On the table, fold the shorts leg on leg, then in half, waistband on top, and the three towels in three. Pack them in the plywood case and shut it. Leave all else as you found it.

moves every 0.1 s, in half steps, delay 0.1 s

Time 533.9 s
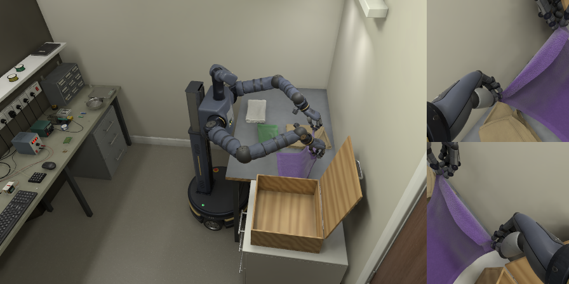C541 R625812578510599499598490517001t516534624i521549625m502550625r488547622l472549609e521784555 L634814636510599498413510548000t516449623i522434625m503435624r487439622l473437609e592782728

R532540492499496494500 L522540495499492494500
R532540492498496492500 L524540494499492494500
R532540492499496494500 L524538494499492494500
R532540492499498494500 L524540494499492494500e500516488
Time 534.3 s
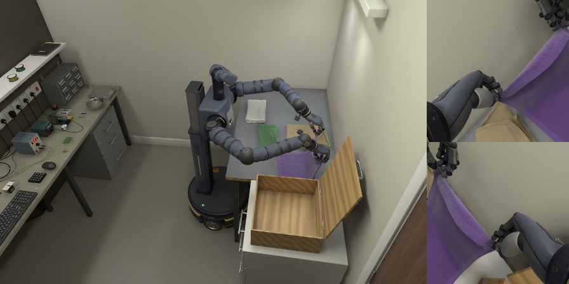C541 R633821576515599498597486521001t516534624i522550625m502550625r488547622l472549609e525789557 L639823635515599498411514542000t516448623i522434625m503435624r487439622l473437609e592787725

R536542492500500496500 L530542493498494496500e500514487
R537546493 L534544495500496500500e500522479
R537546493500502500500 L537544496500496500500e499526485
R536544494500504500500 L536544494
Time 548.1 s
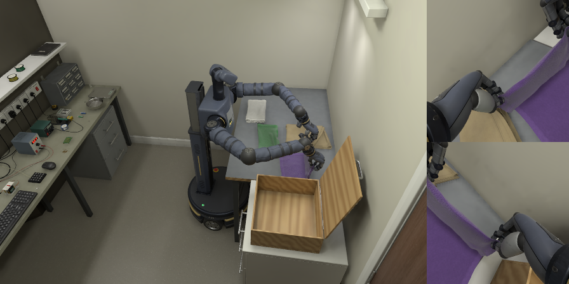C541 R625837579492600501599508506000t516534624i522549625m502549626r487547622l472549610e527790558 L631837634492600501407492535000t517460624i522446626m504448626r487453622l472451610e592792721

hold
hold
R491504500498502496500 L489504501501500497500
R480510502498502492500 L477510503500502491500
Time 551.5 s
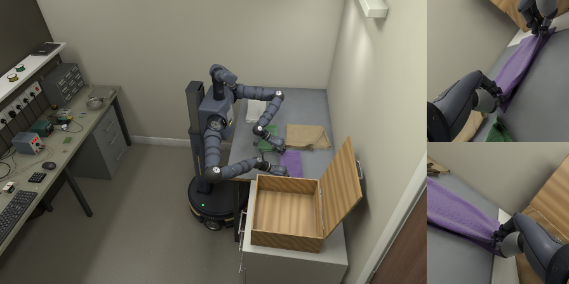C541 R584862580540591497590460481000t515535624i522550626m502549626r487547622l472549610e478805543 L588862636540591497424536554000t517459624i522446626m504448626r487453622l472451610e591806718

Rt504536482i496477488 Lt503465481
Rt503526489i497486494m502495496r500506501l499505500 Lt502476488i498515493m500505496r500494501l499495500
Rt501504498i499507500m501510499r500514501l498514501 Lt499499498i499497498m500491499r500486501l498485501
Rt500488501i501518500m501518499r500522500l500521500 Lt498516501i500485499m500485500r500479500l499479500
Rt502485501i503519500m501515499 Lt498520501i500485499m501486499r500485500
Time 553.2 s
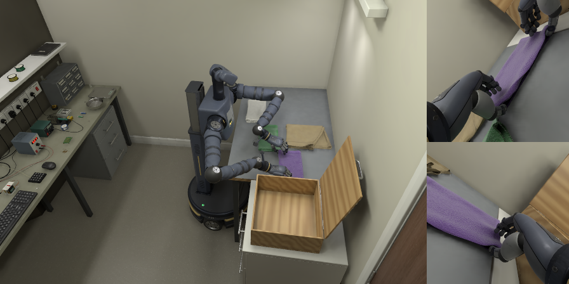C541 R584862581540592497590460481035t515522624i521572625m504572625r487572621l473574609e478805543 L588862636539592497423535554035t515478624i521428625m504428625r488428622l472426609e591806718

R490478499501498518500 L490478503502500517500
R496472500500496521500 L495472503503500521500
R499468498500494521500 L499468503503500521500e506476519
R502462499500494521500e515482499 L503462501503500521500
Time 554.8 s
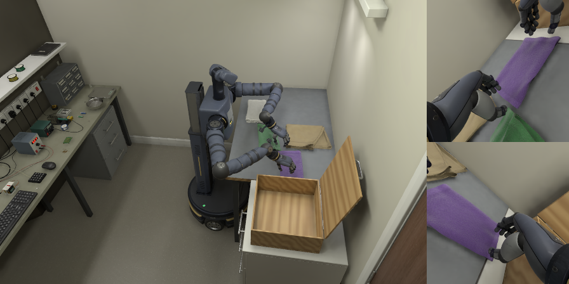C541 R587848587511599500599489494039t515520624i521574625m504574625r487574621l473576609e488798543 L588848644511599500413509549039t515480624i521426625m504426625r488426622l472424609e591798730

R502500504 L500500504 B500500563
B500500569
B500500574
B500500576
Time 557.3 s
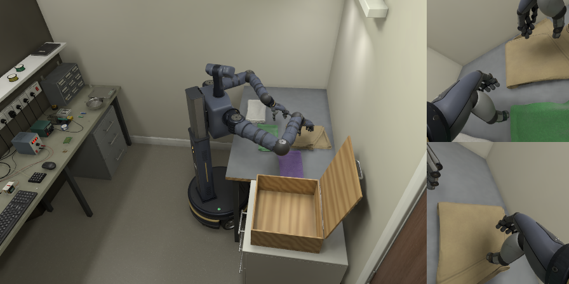C541 R634847672504600502576496564065t515507624i521587625m504587625r487588622l473588610e577798583 L599847709503600503404504472065t515493624i521413625m504413625r488412622l472411609e549799778

R560492543492474507500 L536494494495470507500
R559494541491476505500 L537494493495470507500
R559494541493476504500l499503499 L538494491494468506500
R559494541493474504500e543492575 L536494492494468506500e516492455
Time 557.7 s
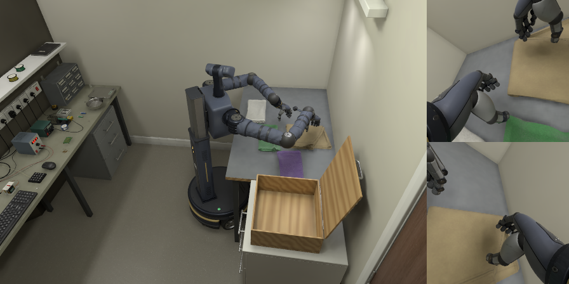C541 R647846681499600497563503578066t515506624i521587625m504587625r487588621l474586610e587797598 L607846708497600499413497450065t515493624i521413625m504413625r488412622l472411609e552800770

R561492542493474504500 L536494492495470507500e514478458
R561492542493474504500 L537492493495470507500
R559494541492476507500 L537492493494470506500
R558496539492476507500 L535494493494472506500
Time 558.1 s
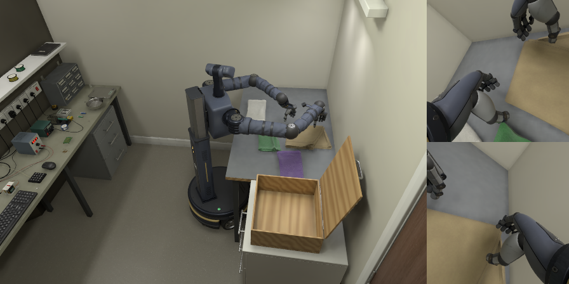C541 R660844690496599491546510588066t515506624i521587625m504587625r487588621l473587610e595797618 L615844706493600493427490432065t515493624i521413625m504413625r488412622l472411609e555797760

R548496533495480503500 L528496494496476505500
R533496523496486500500 L520496496497482504500
R518496508497494499500e502500538 L510496497e501486486
Re501496515 Le499486498
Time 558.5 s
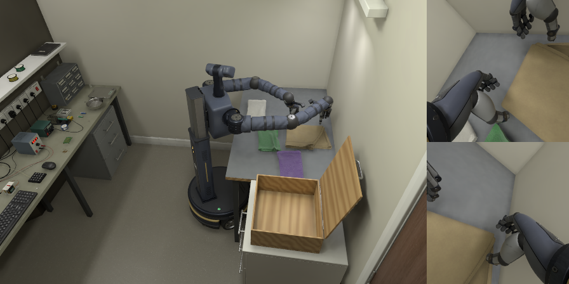C541 R667843695495599487536514592066t515506624i521587625m504587625r487588621l473587610e597797636 L619844705491599490437486423065t515493624i521413625m504413625r488412622l472411609e556796753

R501500497500500500500 L500500500499500498500
hold
hold
R498510501500496500500 L500508500500496500500
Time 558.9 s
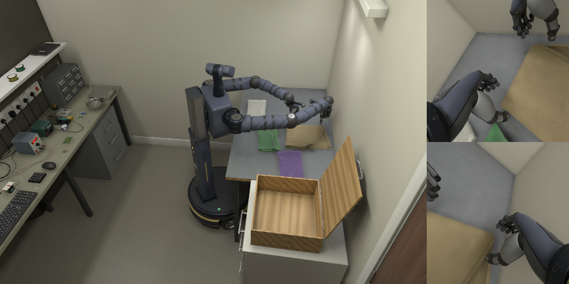C541 R667844695495599487536514592066t515506624i521587625m504587625r487588621l473587610e597796636 L620844705491599489437486423065t515493624i521413625m504413625r488412622l472411609e556796753

R495520503500490500500 L499520498500494500500
R492534507498484501500 L499534498499492503500
R490542507497480499500 L500542500498488501500
R492548507497482499500 L500546500498488501500
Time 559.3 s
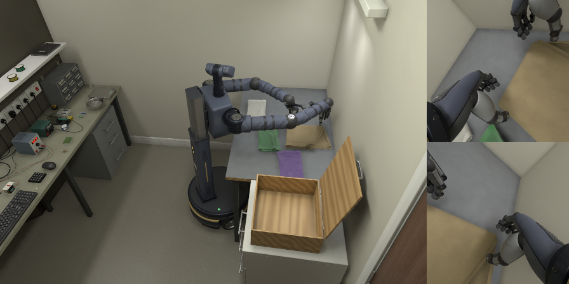C541 R666849696496599486527515595066t515506624i521587625m504587625r487588621l473587610e597798638 L619849704491599488441485420065t515493624i521413625m504413625r488412622l472411609e556798752

R496546502498486501500 L500548500498492501500
R498548501 L499548498500496500500
R498546501500498500500 L500546500
R500538500 L500538500
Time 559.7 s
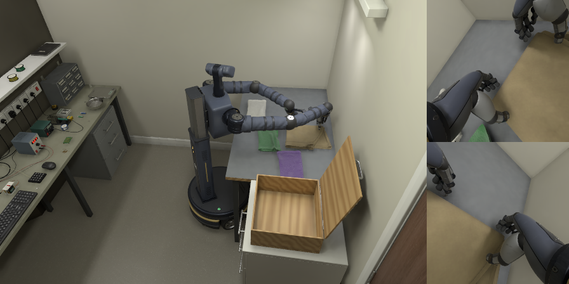C541 R665859696496599485519516597066t515506624i521587625m504587625r487588621l473587610e597804642 L620859704491599487446484417065t515493624i521413625m504413625r488412622l472411609e556804750

R500526500 L500526500e501508497
R498514501 L497514499
hold
hold
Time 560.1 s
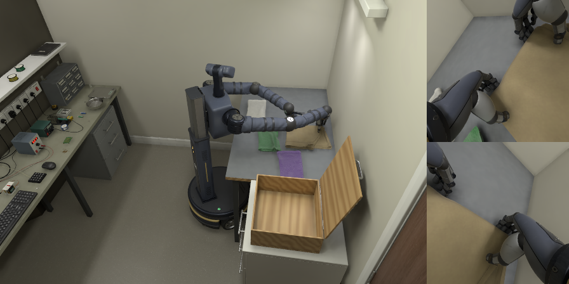C541 R665864697497599485519516597066t515506624i521587625m504587625r487588621l473587610e597807642 L619864704492599487446485417066t515493624i521413625m504413625r488412622l472411609e556807750

L500500500
hold
Li500501500
hold
R502498499
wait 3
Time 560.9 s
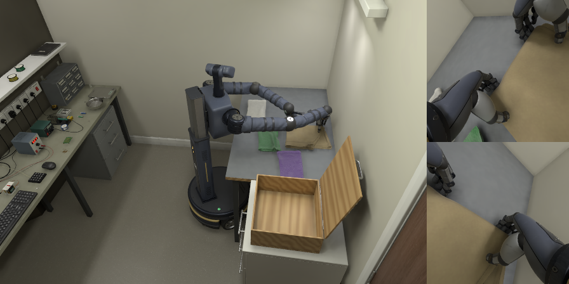C541 R666864696497599485519516597066t515506624i521587625m504587625r487588621l473587610e597807643 L620864704492599487446485417066t515494624i521413625m504413625r488412622l472411609e556807750

R499504498508502498500e499502473 L499504498507500496500
R498506496516504496500 L498506496513500491500
L498504496510500493500
R501502497504500500500
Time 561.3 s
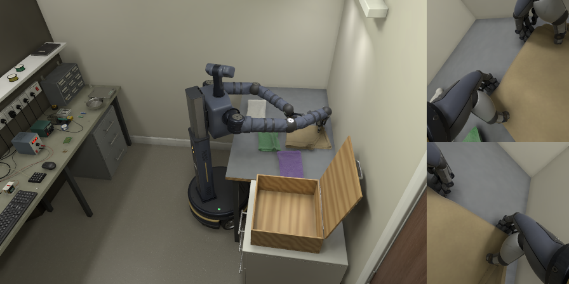C541 R665865696498600490521510597066t515506624i521587625m504587625r487588621l473587610e597808638 L620865704495600492445490417066t515494624i521413625m504413625r488412622l472411609e556807749

hold
Lt500500501
hold
R499500498t500501500 L499500498
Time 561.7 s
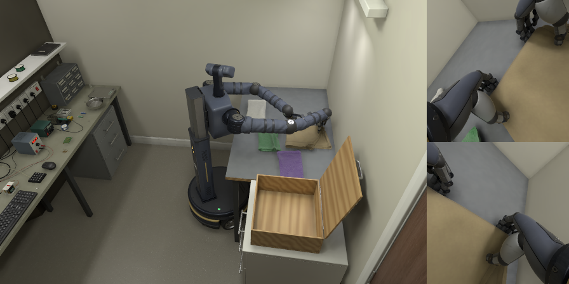C541 R666865696498600492521508597066t515506624i521587625m504587625r487588621l473587610e597808637 L619865704496600493445492417066t515494624i521413625m504413625r488412622l472411609e556807748

hold
hold
R500500496502500499500t500506500i500495500m500495500r500495500l499499499 L496502497502500499500t500498499i500505500m500505500r500505500l500506500
R498502492504500498500l499499499 L494502494504500498500
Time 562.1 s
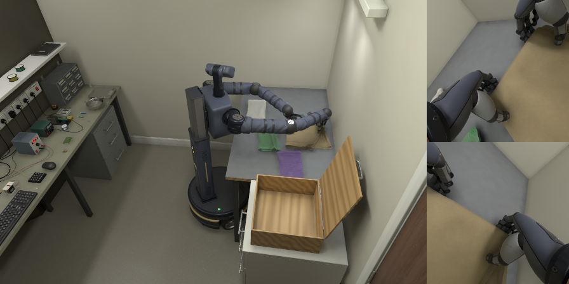C541 R665865696498600492521508597066t515506624i521587625m504587625r487588621l473587610e597808637 L619865704496600493445492417065t515493625i521413625m504413625r488412622l472411609e556807748

R497502490i500495500m500495500r500495500l499500499 L493502492t500497500i500505500m500505500r500505500l500505500
R498502492t500505500i500495500m500495500r500495500 L496502493t500495500i500505500m500505500r500505500l500506500
R500502496498500501500t500505500i500495500m500495500r500495500l499503498 L497502495t500495500i500505500m500505500r500505500l500506500
R500502496t500504500i500495500m500495500r500495500l499504498 L497502495498500501500t500496500i500505500m500505500r500505500l500506500
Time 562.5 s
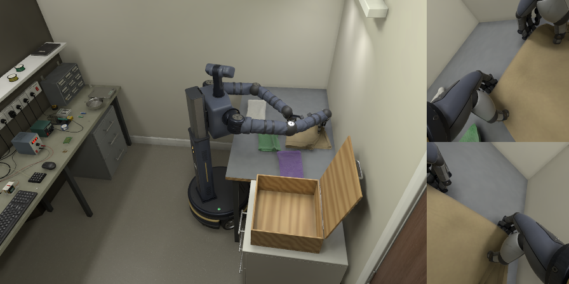C541 R665865695499600494521507598053t515512624i521580625m504581625r487581621l473583611e596809633 L618865703497600495445494417053t515489624i521420625m504421625r488420622l472420609e556807747

R501502493498500501500t500504500i500495500m500495500r500495500l499508498 L497502495t500495500i500505500m500505500r500505500l500506500
R501502493498500501500t500504500i500495500m500495500r500495500 L497500495i500505500m500505500r500505500l500506500
R499502494t500504500i500495500m500495500r500495500 L497500495498500501500t500496500i500505500m500505500r500505500l500505500
R499502494498500501500t500504500i500495500m500495500r500495500 L497502495t500495500i500505500m500505500r500505500l500505500
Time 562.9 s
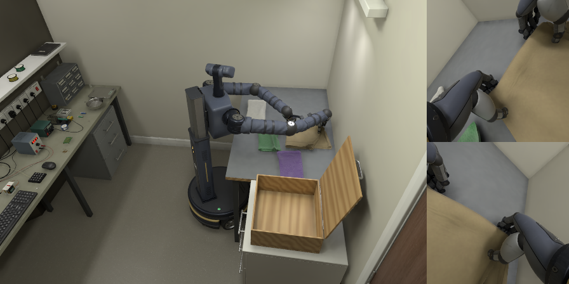C541 R665865694498600492521508597045t515515624i521576626m504576625r487576621l473588609e596809633 L618865702496600494445493417045t515485624i521423626m504426625r488425622l473427609e556807747

R501502493496502502500t500504500i500494500m500495500r500495500 L495502496499500503500i500506500m500505500r500505500l500505500
R499502494t500504500i500494500m500495500r500495500 L495502496499500503500t500495500i500506500m500505500r500505500l500505500
R499502494496500500500t500504500i499494500m500494500r500495500 L497502495496500502500t499495500i500507500m500506500r500505500l500505500
R501502493t500504500i499493500m500494500r500495500 L497502495496500502500t499495500i500508499m500506499r500506500l500505500
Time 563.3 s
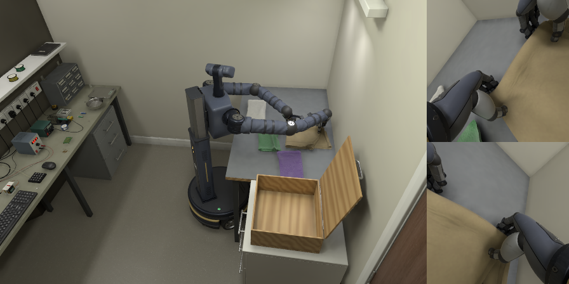C541 R665865692497599490521510597036t515519624i522570626m504571626r487569622l472590609e597808633 L617865701495600492446490417036t516480624i521427626m504431626r488432622l473434609e556807747

R501502493496500500500t500504500i500492499m500494499r500495500 L495502496496500502500t500495500i500508499m500506499r500506500l500505500
R501504493494500501500t500505500i500492499m500493499r500495500 L494502494496500505500t500494500i500508499m500506499r500506500l500505500
R501504493494500501500i500492499m500493499r500495500 L496502493496500505500t500494500m500505500r500506500l500505500
R500504491492500502500t500505500r500495500 L496502493496500505500t499494500i500502500m500505500r500506500l500505500
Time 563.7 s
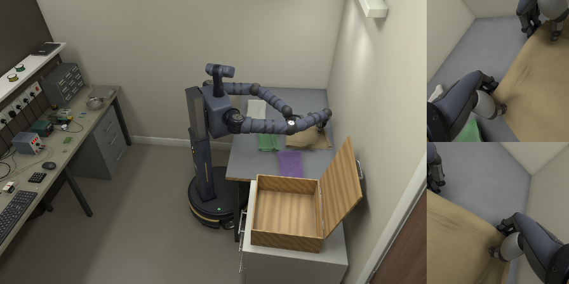C541 R664865692497599487521514597028t515522625i521565626m504566626r487563622l472590609e597807634 L616865700493599489446487417027t516476625i522432626m504436626r488439622l473441609e556808747

R500504491490500503500t500506499i500497499m500494499r500494500 L497502495493500504500t499493499m500506499r500506499l500505500
R500504491490500503500m500494499r500494500 L495504496491500505500t499492499m500507499r500507499l500505500
R501504493492502502500t500506500m500494500r500494499 L495504496494500506500m500502499r500506499l500505500
Rm500494499r500493499 Lt500493498i499507498m500503498r500499499l500495500
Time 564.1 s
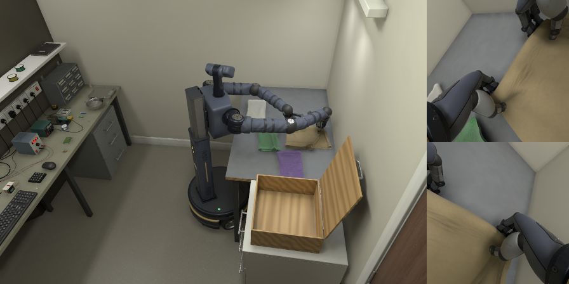C541 R664865691496598481520519596023t515525624i522564626m504562626r487558622l472590609e597807636 L616865699491598485446482418023t516473625i522432626m504438626r488444622l472446609e556808748

R502504492497500499500t500505500m500499500r500494499 Lt501481494i499514496m500507497l500494500
Rt500503499m500498499r500499500 Lt502469487i499521493m500511495
Rt501517495i499490497m500494497r500501500 Lt503464483i499522492m501512495
Rt502531488i499483494m500489495l501499500 L500502500498500501500r500501500
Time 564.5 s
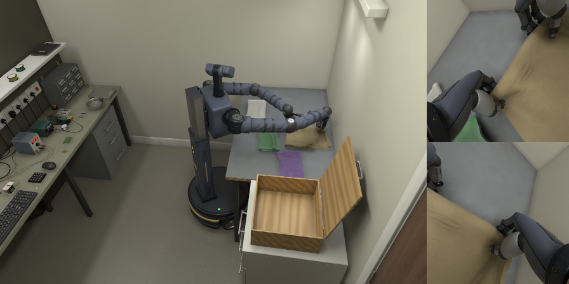C541 R664865690496598480520521596021t516526625i522564626m504561626r487553622l472590609e597806637 L616865699489598484446481418010t517464623i521437625m504440625r487443621l472442609e556808748

Rt504539482i498478491m501487494l501498501 Lr500502500
Rt503532484l501498501 Li499520492m500512495r500503500l500501500
Ri499481492l501498501
Rl501499500 Li500521492
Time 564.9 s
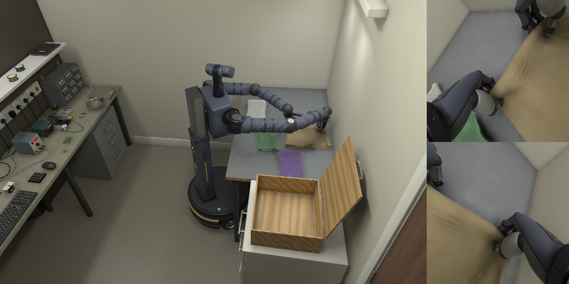C541 R664865690496598479520521596007t516537622i519560624m504558625r487555622l472589609e597806637 L616865699489598483446480418007t517461622i520437625m504440625r487442622l472442609e556808748

Ri501481492m500488495 Lt503470484m501512495l500501500
Rt503530485r500498499
Rl500499500 L500504500m501512495r500503499
Ri500480492 Li498521492l500501500
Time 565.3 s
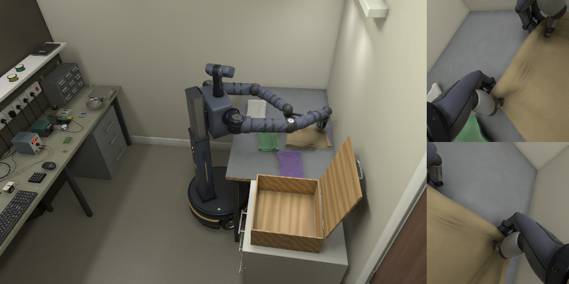C541 R664864690496598479520521596006t516537622i519560625m504558625r487555622l472587610e597806637 L616865699489598483446480418006t517461622i522438625m504441625r487443622l473443609e556808748

R502504499r501497499l500498500 L500502500m501513495
R502492499m501488495 L500490500
R504478498 L500476500t503469484
R503460496504500498500t504531485m501488495l501499500 L497460499503500496500i500522492r501503499l500501500
R499444494506496499500i502481492 L495446496503498494500e504466500
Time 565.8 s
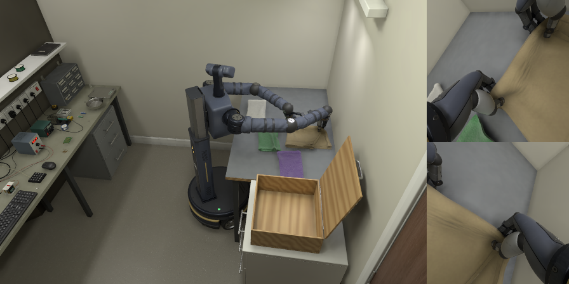C541 R664861689496598480520521596005t516537622i518558624m504556625r488554622l472585609e597804635 L616860698490598484446481418006t518461622i521438625m505442626r487444622l473444609e556806749

R496436489508496498500t504532484r500498500l500499500 L493440490503498494500m500513494r501503500l500501500e504462495
R495438487508496498500i502480492m500488495r500498500l500499500 L492440489503498494500t502468483i498522491m500514494r500504500l500501500e503456494
R496440484508496498500 L493440488502498492500i498522491r500504499
R494440485507496501500r500498499l500499500 L493442490503498494500
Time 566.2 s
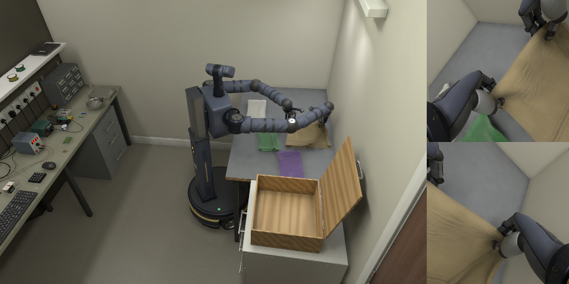C541 R663849687497599484517516597005t516537623i518558625m504556626r488553622l473584610e597801630 L615849696495599486446485417005t518461623i521439626m505443626r487445623l473446609e557800748

R493438488507498501500t504532483i502479491m501487494 L493442495504500495500t502467483i499523491l500501500e499448494
R495436491508500498500e497472477 L494440497505502497500e497430490
R495438491508500498500t503533483r500498500l500499500e496470480 L494440497508502498500e493438490
R493436492508500498500 L494440497508502498500t502467482i502523490m500513494r500503499l500501500
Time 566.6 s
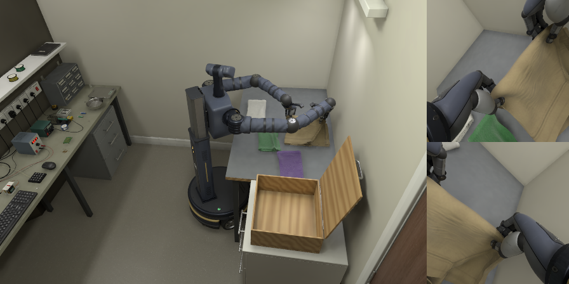C541 R662836684498599490516510598005t518537623i521558625m503555625r487551622l472583610e596794624 L614836695498599490445491417004t518460623i517439626m505443626r487447622l473447609e556786746

R493438492508500498500 L495440498506504499500e493456490
R493438492506500499500i498479491l500499500 L494442501506504499500m500513494e489448492
R493438490506500499500 L494442501506502499500e488452491
R491438491508502498500 L492442502506504499500e490462494
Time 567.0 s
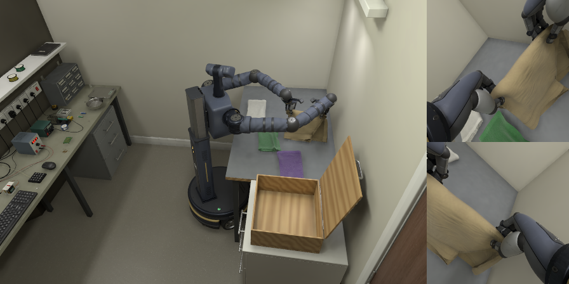C541 R661825683498600494516506599004t519537623i524558625m502555625r487551622l472582610e595791621 L613825695499600495443495418003t518460623i515439625m503444626r487448622l473447609e555778744

R488440491506506499500t501534482m502488494r500498500 L491444505504508498500i504523491e489464506
R485444490504508498500l500499500 L491446509504510498500e486458512
R482444492502510499500 L487446514502512499500e482450517
R476444493502510499500 L484446518502512499500m502513494
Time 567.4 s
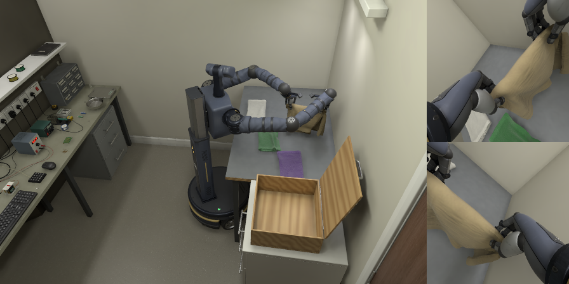C541 R658811681499600498522502598005t520536623i525558625m503555625r487550622l472581610e593785615 L611811697499600498437498423003t519460623i515439626m503444626r487448622l473447609e551767746

R470446491502510499500m502487494l500499500 L483446518502512499500e479458525
R472450490502510499500 L483450518502512499500e475452525
R476460493503508501500t500535482 L484460518502510499500e479462520
R482470496503504501500i494479491l500499500 L489472513502508499500t501467482
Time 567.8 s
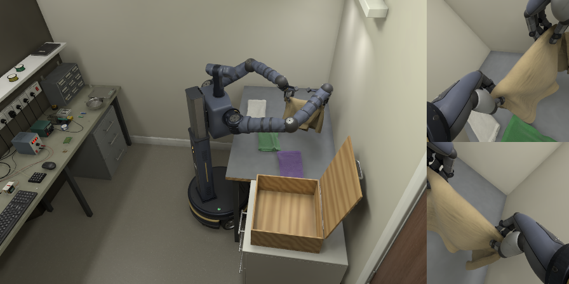C541 R652801679500600500529500596004t520536623i525558625m504554626r487549622l472580610e591782610 L607801700500600500430500429003t519460623i516439626m504444626r487448622l473447609e546758751

R492486498 L495486507
R500496500500502500500 L499494503
R500500500t500537481m501486493r500499499l500499500 Li504524490
hold
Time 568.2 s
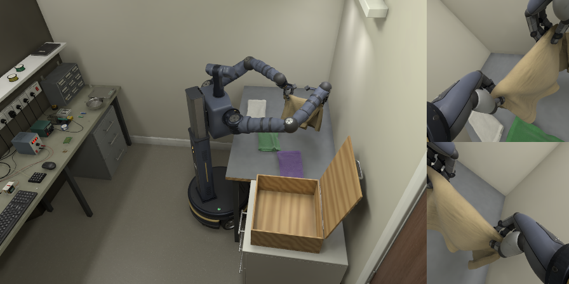C541 R651799679500600500530500595004t521536624i529555625m505555626r487549622l472579610e590781609 L607799701500600500429500430003t520459623i518439626m504444626r487448622l473447609e546757752

Lr501502500l500501500
Rr500499500l500499500 Lt499467482
hold
hold
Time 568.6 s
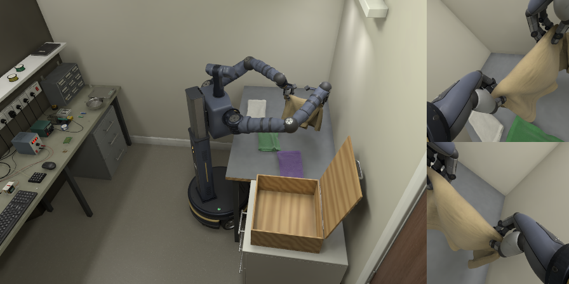C541 R651799679500600500530500595004t521536624i529556625m506555627r487549622l472578609e590781609 L607799701500600500429500430003t523460623i523439626m505445626r488449622l473448609e546757752

Rl500499500
hold
hold
Rl500499500
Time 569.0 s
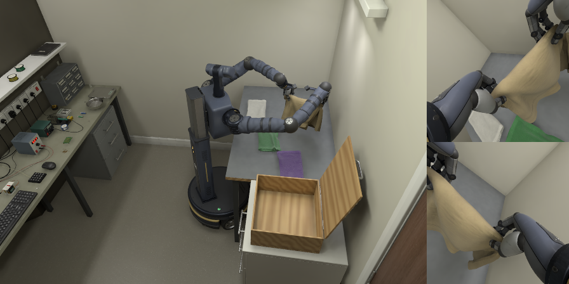C541 R651799679500600500530500595004t521536624i529556625m506555627r487549622l472577609e590781609 L607799701500600500429500430003t523460623i523439626m505445626r488449622l473448609e546757752

hold
hold
Rl501499500
hold
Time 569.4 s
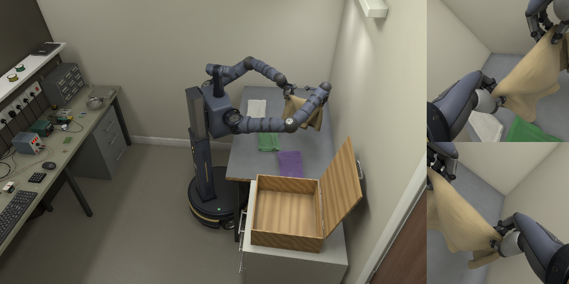C541 R651799679500600500530500595004t521536624i529556625m506555627r487549622l472576609e590781609 L607799701500600500429500430003t523460623i523439626m505445626r488449622l473448609e546757752

hold
Rl500499500
hold
hold
